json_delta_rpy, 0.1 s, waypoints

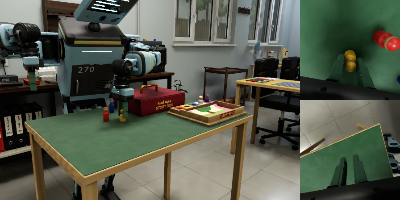R 470 -364 172, 0 1 -100, -100 -1 0, 15. L 549 -17 35, 0 0 -100, -98 -18 0, 25. Base. Camera 1509 -438 343, -84 49 -23, 50 86 1

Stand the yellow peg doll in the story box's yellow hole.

{"right": {"position": {"x": 0.1, "y": 0.4, "z": -0.1}, "rotation": {"roll": 0.1, "pitch": -0.1, "yaw": 0.1}}, "left": {"position": {"x": 0.0, "y": 4.2, "z": 8.0}, "rotation": {"roll": 0.0, "pitch": 0.0, "yaw": 0.5}, "grip": 0.15}, "base": {"forward": 0.1, "left": 0.1, "turn_left": 0.0}}
